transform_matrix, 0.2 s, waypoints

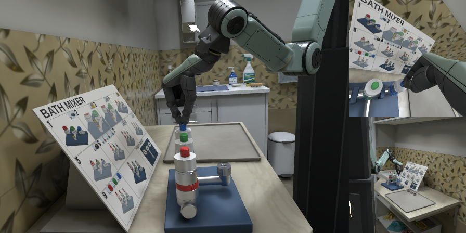R 611 -246 185, 0 0 -100, 9 -100 0, 0, tips 19 49 149, 23 64 150, 8 52 83, -13 49 74. Base. Camera 1104 140 337, -75 -62 -23, -63 78 -7
matrix: 0.996 0.088 0.002 0.611 0.088 -0.996 0.003 -0.246 0.003 -0.003 -1.000 0.185; gripper: 0.000; thumb: 0.019 0.049 0.149; index: 0.023 0.064 0.150; middle: 0.008 0.052 0.083; ring: -0.013 0.049 0.074
base: 0.000 0.000 0.000

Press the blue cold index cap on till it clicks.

matrix: 0.997 0.075 0.003 0.611 0.075 -0.997 0.002 -0.245 0.003 -0.002 -1.000 0.180; thumb: 0.020 0.057 0.146; index: 0.024 0.057 0.147; middle: 0.008 0.052 0.082; ring: -0.013 0.050 0.073
